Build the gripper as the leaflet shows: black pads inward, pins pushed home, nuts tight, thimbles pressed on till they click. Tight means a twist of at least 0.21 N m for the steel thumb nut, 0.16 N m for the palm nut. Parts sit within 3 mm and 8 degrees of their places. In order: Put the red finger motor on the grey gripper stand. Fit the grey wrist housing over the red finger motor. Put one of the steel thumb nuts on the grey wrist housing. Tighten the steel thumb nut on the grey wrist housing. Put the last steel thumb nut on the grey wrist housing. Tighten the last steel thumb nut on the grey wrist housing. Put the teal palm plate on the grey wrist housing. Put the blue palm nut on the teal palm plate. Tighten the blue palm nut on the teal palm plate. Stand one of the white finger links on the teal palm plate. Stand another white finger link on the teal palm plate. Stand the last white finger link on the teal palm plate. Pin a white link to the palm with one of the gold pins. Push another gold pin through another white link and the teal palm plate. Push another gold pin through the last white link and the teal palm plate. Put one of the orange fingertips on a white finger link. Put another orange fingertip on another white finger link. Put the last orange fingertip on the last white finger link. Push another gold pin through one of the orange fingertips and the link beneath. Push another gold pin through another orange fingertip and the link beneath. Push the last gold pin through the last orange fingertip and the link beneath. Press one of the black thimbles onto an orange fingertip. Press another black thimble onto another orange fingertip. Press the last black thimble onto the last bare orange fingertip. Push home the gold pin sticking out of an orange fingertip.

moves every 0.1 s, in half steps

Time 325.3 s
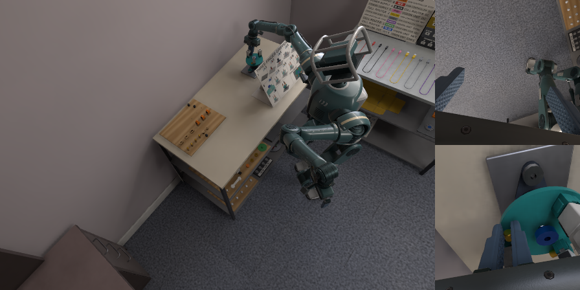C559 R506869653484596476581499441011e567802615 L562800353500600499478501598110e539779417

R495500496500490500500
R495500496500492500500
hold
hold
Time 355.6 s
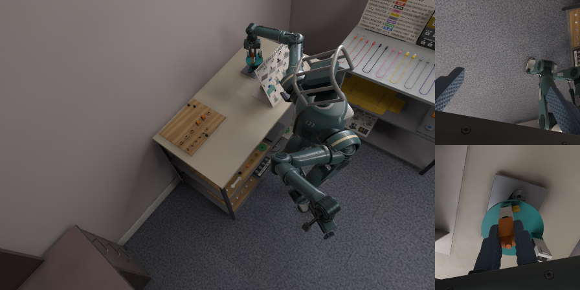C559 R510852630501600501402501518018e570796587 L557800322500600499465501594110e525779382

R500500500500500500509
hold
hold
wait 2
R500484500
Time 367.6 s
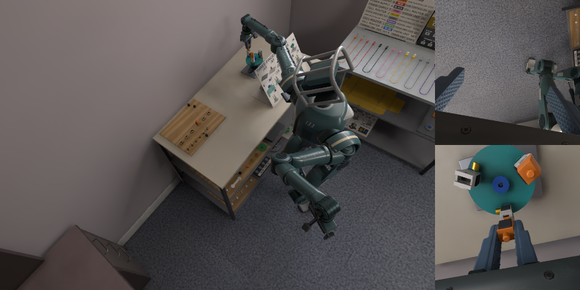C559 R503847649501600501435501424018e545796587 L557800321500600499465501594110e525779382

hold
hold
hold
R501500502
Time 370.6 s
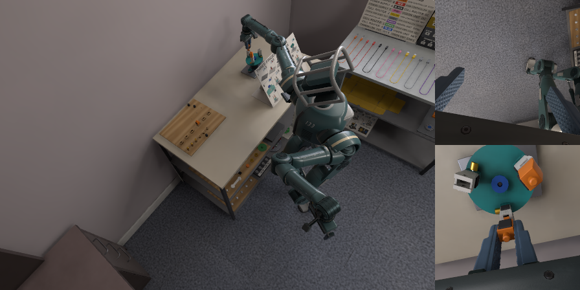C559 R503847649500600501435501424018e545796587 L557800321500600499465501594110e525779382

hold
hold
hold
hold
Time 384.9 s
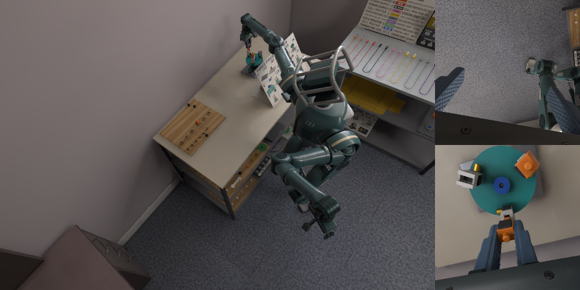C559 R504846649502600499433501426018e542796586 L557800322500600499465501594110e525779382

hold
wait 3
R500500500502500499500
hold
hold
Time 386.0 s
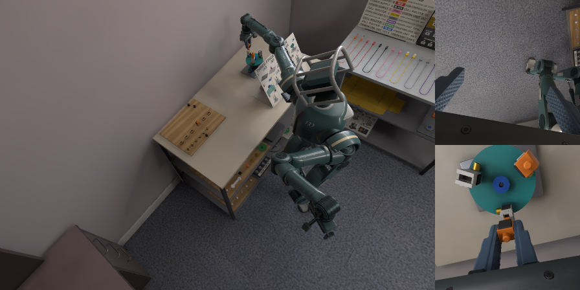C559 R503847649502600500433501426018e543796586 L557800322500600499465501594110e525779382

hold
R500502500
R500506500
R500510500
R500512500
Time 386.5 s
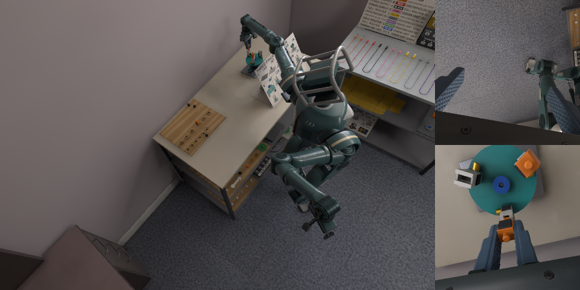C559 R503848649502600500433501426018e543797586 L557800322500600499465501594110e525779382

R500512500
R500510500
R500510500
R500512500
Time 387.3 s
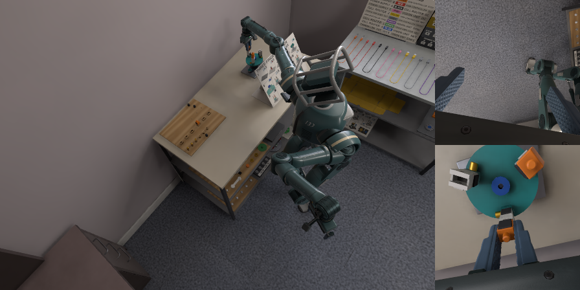C559 R503851649502600500433501426018e543798586 L557800322500600499465501594110e525779382

R500500500500500500515
R500500500500500500509
hold
hold
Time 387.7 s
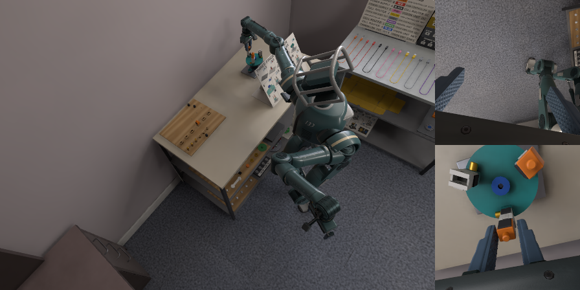C559 R503851649502600500433501426027e543798586 L557800322500600499465501594110e525779382

hold
hold
R500484500
R500468500
R499460498
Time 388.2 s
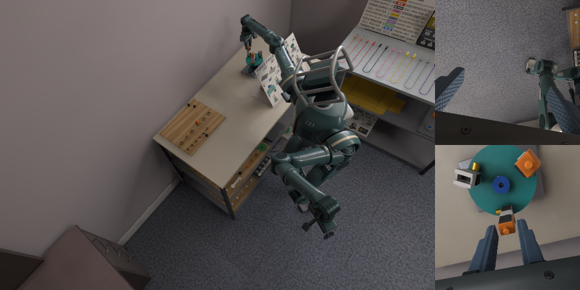C559 R503848649502600500433501426027e543797586 L557800322500600499465501594110e525779382

R496460495
R483462477500494500500
R466466454498488501500
R444476427497476503500
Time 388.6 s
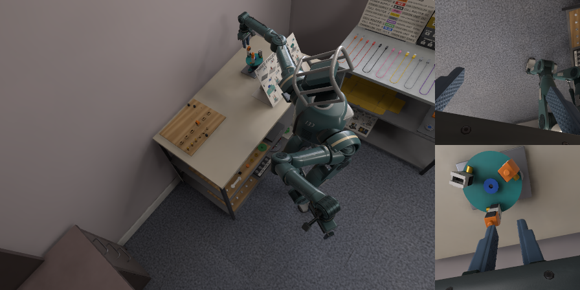C559 R500840644502600500436501423027e545794587 L557800322500600499465501594110e525779382

R429490407495466504504
R423504394495462504500
R423512394496462506500
R421518395494460507500
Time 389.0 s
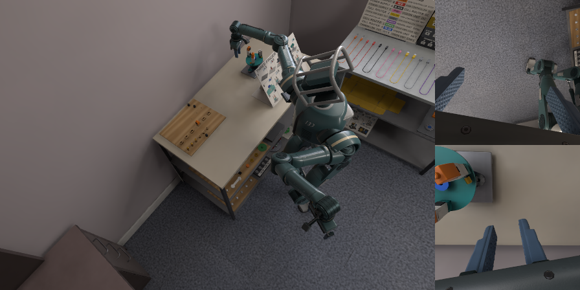C559 R482840621499600497462497408031e548795587 L557800322501600499465501594110e525779382

R420520394494460507500
R420522394496462506500
R420524394496462506500
R423526394496462506500
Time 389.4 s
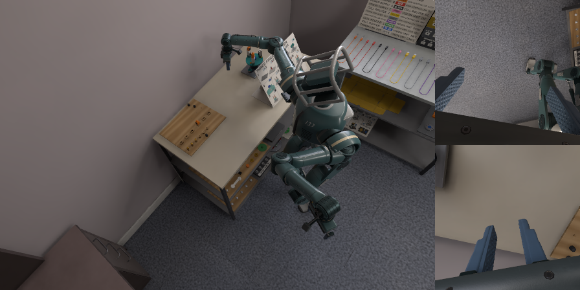C559 R467845601496600494487493401031e541797586 L557800322501600499465501594110e525779382

R424528396497462508500
R424528396497464508500
R424530396497464508500
R422532397497462508500
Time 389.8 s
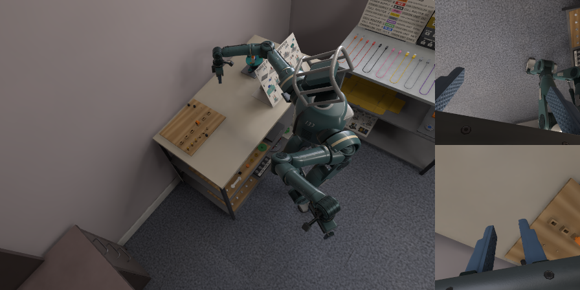C559 R448852576493599490518491402031e529799582 L557800322500600499465501594110e525779382

R423532399498462510500
R426534400500464509500
R427534399500464509500
R425536398501462511500e428518449
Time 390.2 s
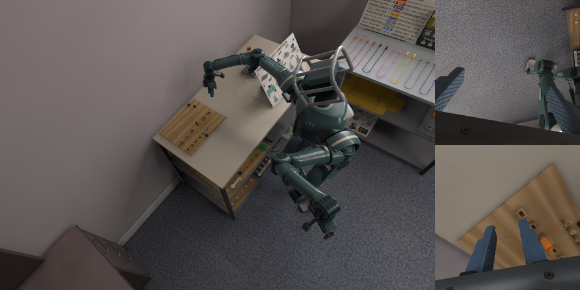C559 R432859555490599487545492411031e513804574 L557800322500600499465501594110e525779382

R425538398501462511500e429514442
R426540400501462511500e430520433
R426542402499462512500
R431544406501466511500
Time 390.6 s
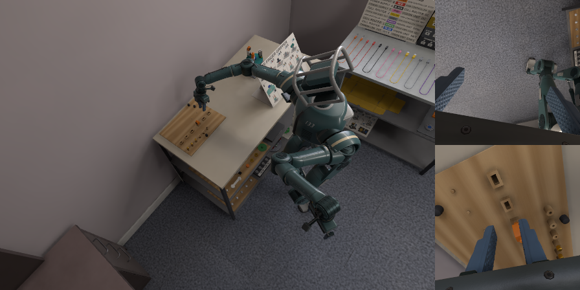C559 R416868534487598483568496427031e498809560 L557800322500600499465501594110e525779382

R437546416501472511500
R454542438502480508500
R472536462502490504500
R485520483
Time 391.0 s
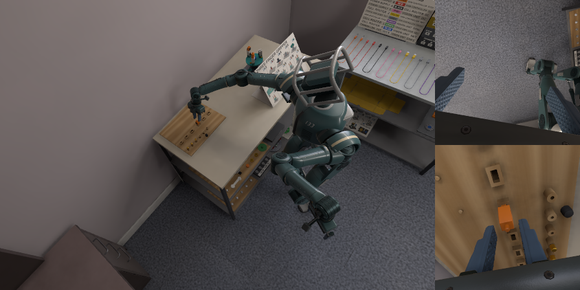C559 R408876522486597482577500436031e489813545 L557800321500600499465501594110e525779382

hold
hold
hold
R498518501499500503500
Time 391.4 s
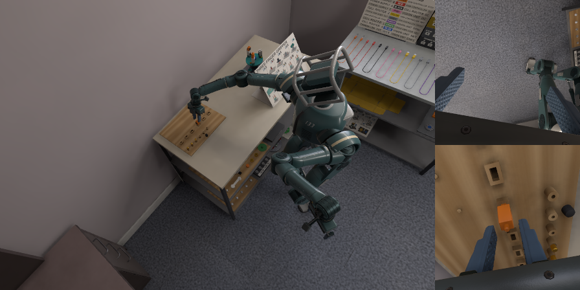C559 R407877522485597482577500436031e488814544 L557800322500600499465501594110e525779382

R496536502497498503500
R496540502
R498530501498500501500
R500518500
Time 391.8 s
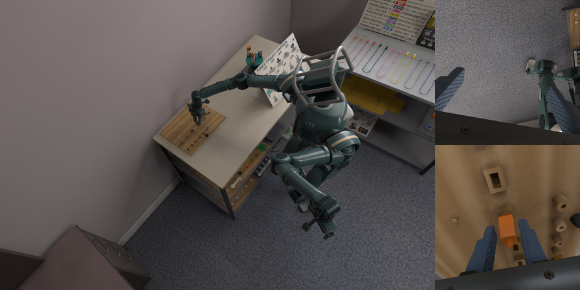C559 R407884522484597481577500437031e488817542 L557800322500600499465501594110e525779382

R500506500
hold
R500500500500500500480
hold
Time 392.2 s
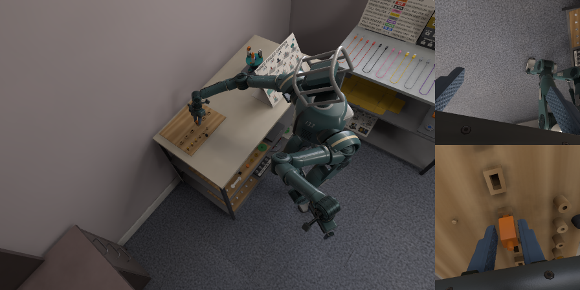C559 R406885522484597481577500437024e488818542 L557800322500600499465501594110e525779382

hold
hold
hold
hold
R501482502
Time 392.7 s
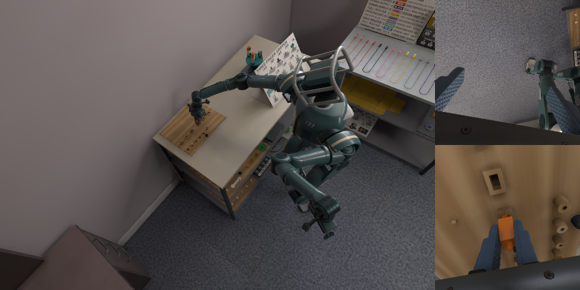C559 R407885522484597480577500437018e488818542 L557800322500600499465501594110e525779382

R505464506
R522450523500502500500
R542446543502504499500e536470574
R560440565500508500500e554462594
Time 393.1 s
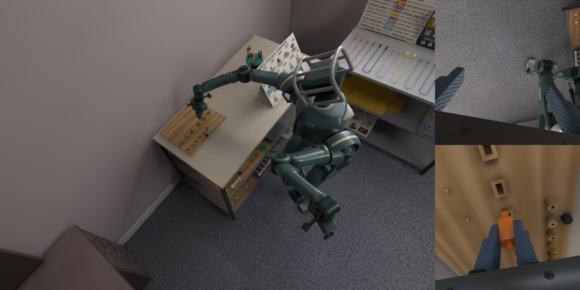C559 R411875527483597482576501435018e493813552 L557800321501600499465501594110e525779382

R573438579499512498500
R579438587499514498500
R581440586499512498500
R582444588501512497500
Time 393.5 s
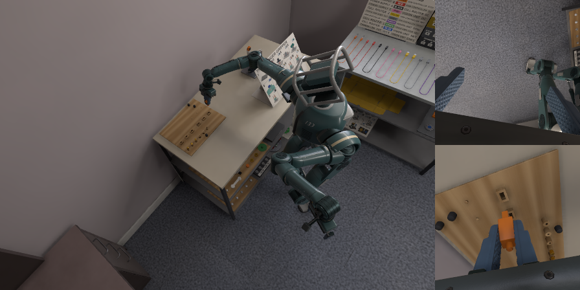C559 R429861546481597483569501428018e509806571 L557800322500600499465501594110e525779382

R583446590501514497500
R583448590499514498500
R583450590499512498500
R584450591499512498500
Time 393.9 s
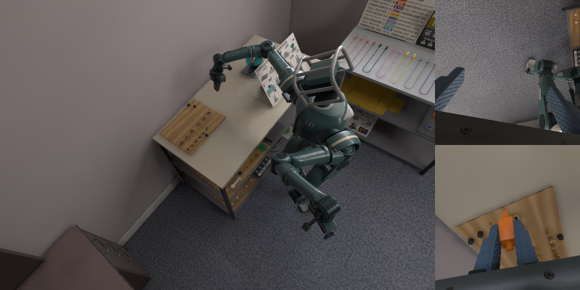C559 R447849565480597486562501421018e529799583 L557800322500600499465501594110e525779382

R584452591499512498500e589480527
R586454591500512500500e589488521
R586458591500514500500e585486514
R585460593499514498500e580482507
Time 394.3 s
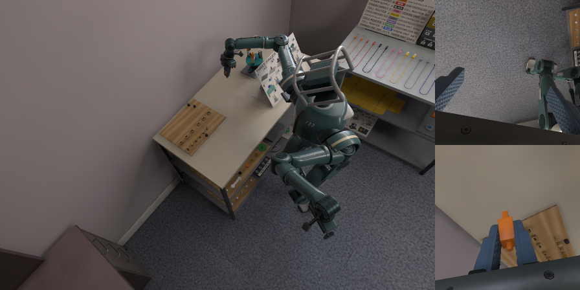C559 R465840584479597487554500416018e549795587 L557800322500600499465501594110e525779382

R584460591501512497500e572488502
R585462593502512499500e568492500
R586466592500514500500
R587470594500514500500
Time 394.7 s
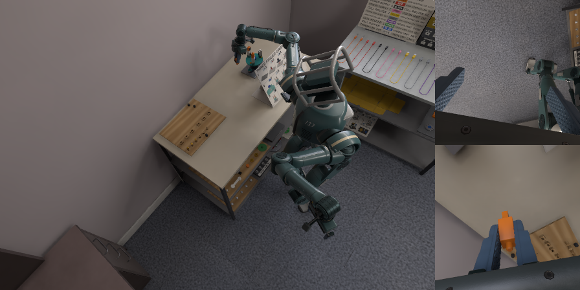C559 R484832604478597489545500411018e564793587 L557800322500600499465501594110e525779382

R587472594500514500500
R588478596500514500500
R589484598500514500500
R588494596500512500500
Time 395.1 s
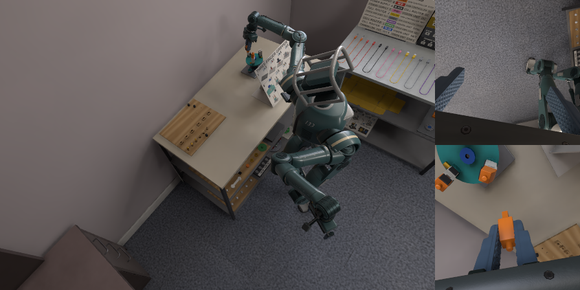C559 R503827624477597491536500407018e573792586 L557800322500600499465501594110e525779382

R587508594500512500500
R582528588502508499500
R573546579502506499500
R550554556
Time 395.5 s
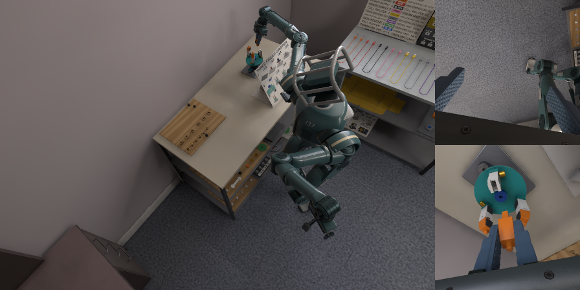C559 R520834641476597492531500405018e575793585 L557800322500600499465501594110e525779382

R526556532
R511548515
R505538506
R503522503
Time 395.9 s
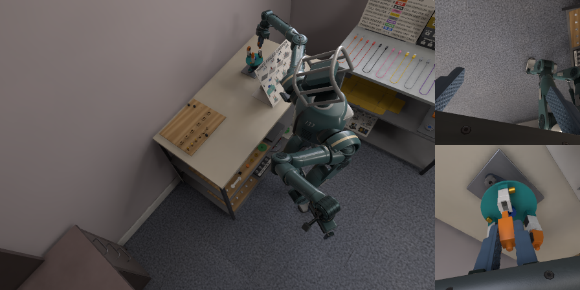C559 R522843644476597492531500405018e575798586 L557800322500600499465501594110e525779382

hold
hold
hold
R498506501
R500512500500498500500
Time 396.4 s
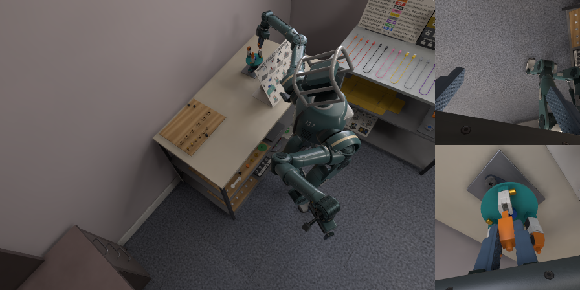C559 R522845645476597492531500405018e575798586 L557800322500600499465501594110e525779382

R500514500
R500512500
R500508500499500498500
hold
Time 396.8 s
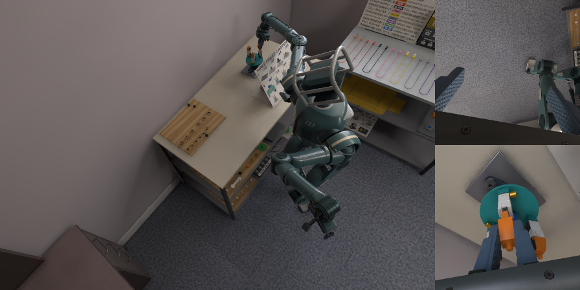C559 R522847644477597492532499405018e575799586 L557800322500600499465501594110e525779382

hold
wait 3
R500500500499500498500
hold
hold
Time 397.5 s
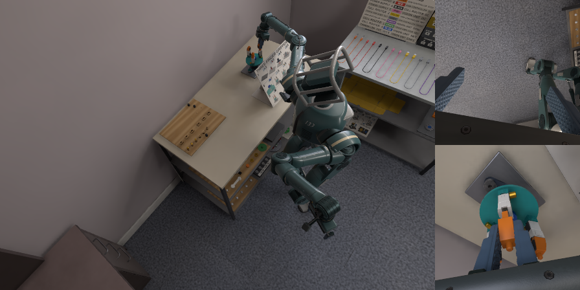C559 R522847645478597491532499405018e574799586 L557800322500600499465501594110e525779382

hold
R500502500
R500506500
R500510500
R500512500
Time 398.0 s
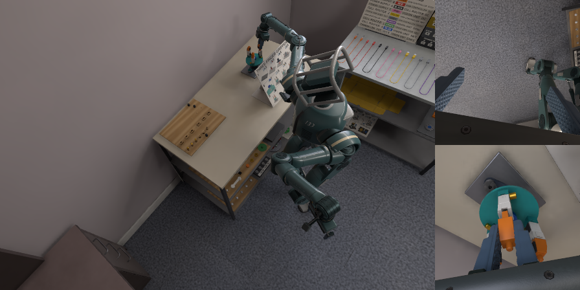C559 R523848645478597491532499405018e574799586 L557800322500600499465501594110e525779382

R500512500
R500512500
R500512500
R500512500
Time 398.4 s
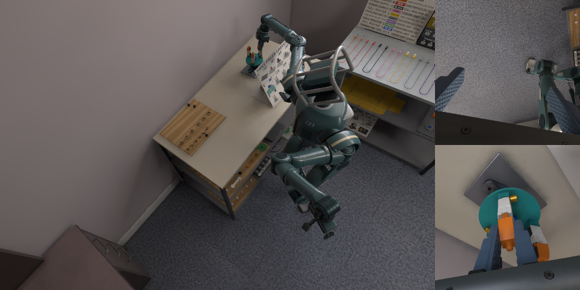C559 R522851645478597491532499405018e574801586 L557800322500600499465501594110e525779382

R500510500
hold
hold
R500502500500500500515
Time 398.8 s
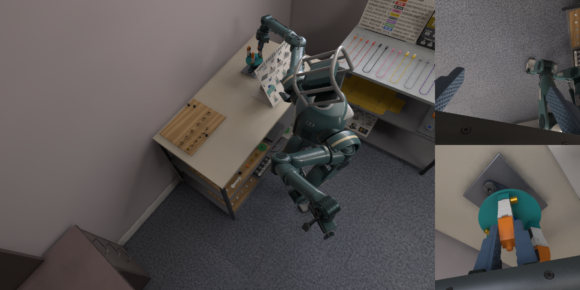C559 R522852644478597491532499405018e574801586 L557800321500600499465501594110e525779382

R500500500500500500509
hold
R500500500
hold
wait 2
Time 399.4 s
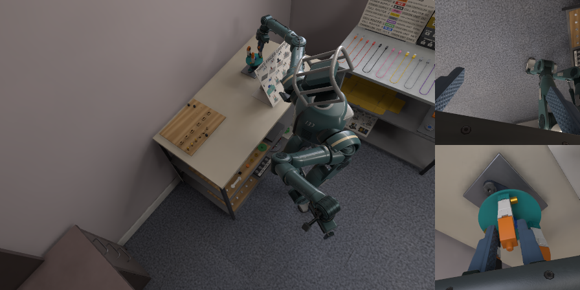C559 R523852644478597491532499405027e574801586 L557800322500600499465501594110e525779382

R503484501
R507468501
R510460502
R505458497502500499500
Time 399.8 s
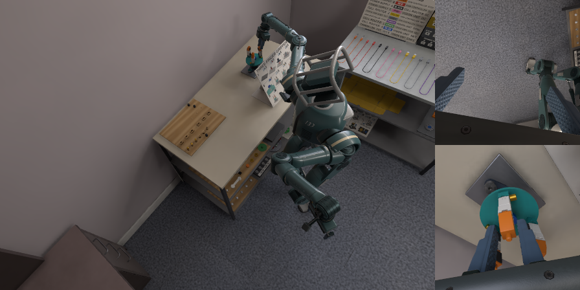C559 R523847645478597491532499405027e575799586 L557800322500600499465501594110e525779382

R489462476505494502500
R471468452509488505500
R449478427516480510500
R431488408522470514496
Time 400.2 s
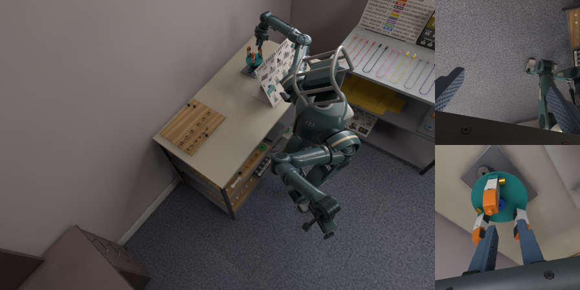C559 R518840636475597497540507408027e582798584 L557800322500600499465501594110e525779382

R422498397527464516500
R419506394532462516500
R419510396533462515500
R418512397533462514500
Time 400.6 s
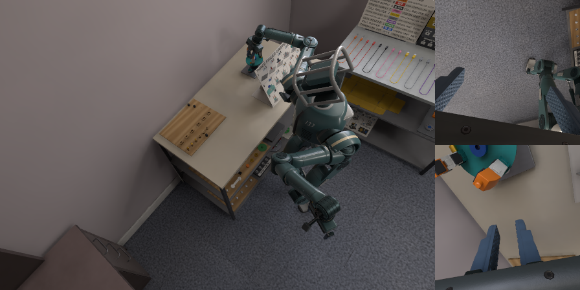C559 R501840614464593510560532427023e589800581 L557800322500600499465501594110e525779382

R418514397534464511500
R419516396535464510500e473500513
R419516396535466510500e457500517
R419518396535468508500e438496522
